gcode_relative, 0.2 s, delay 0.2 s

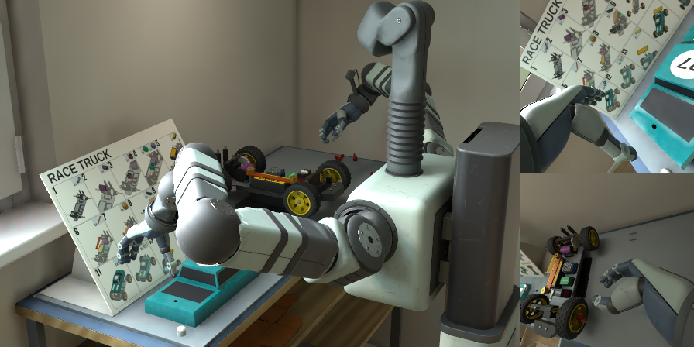R 435 -525 150, -16 91 -38, 83 -9 -56, 24, tips 12 22 104, 20 58 105, 6 58 105, -8 34 55. L 443 258 114, -1 1 -100, -98 17 1, 81, tips 13 16 99, 17 -95 101, 4 -96 102, -11 -96 99. Base. Camera -378 1283 772, 46 -82 -35, -87 -49 -1

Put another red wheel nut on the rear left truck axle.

T1 G91 G1 X1.2 Y-8.3 Z2.3 A-7.8 B2.4 C1.1 S23.4
